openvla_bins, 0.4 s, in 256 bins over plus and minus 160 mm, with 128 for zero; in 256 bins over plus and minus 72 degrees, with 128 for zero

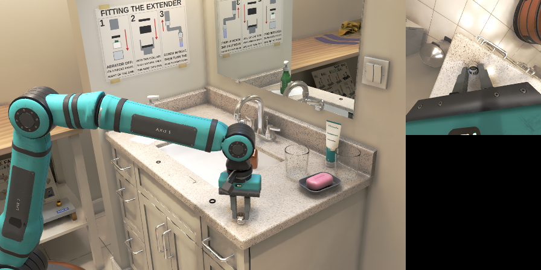R 107 223 1214, 6 91 40, -97 -4 23, 24. Base. Camera 733, -6 -91 -41

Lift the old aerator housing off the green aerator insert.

125 120 128 128 128 128 49 128 128 128
